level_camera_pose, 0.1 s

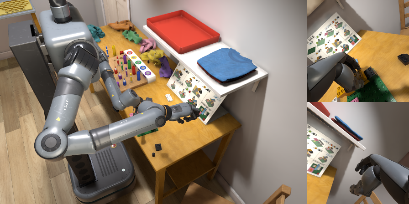R 157 747 619, 45 88 15, 85 -47 24, 44, tips 17 16 124, 26 77 125, 6 77 125, -13 40 67. L -12 968 798, 1 100 1, -93 1 -36, 26, tips 17 -26 123, 26 -69 124, 6 -69 124, -14 -43 56. Base. Camera 1045, 0 72 69, 100 -1 0
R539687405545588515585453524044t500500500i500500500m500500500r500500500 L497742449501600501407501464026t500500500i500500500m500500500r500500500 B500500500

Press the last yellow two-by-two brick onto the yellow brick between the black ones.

R539687405545588515585453524045r500500499 L497742450501600501407501464011t502478494i499510497m500512496
